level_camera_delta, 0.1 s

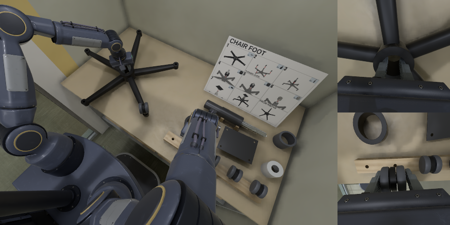R 92 624 169, 1 100 1, 85 0 -53, 54. L -254 665 604, -1 99 14, -97 2 -23, 26. Base. Camera 743, -2 89 45, 100 2 0

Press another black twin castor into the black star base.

R463475519502491500490 L500495499499475496508 B500500500
